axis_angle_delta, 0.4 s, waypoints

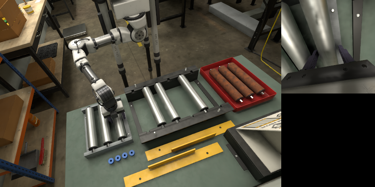R 638 -270 32, 0 0 -100, -1 100 0, 64. Base. Camera 1137 -170 768, -65 8 -76, 28 95 -15

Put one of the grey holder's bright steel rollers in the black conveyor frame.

position: 0.0 0.0 0.0; gripper: 3.0
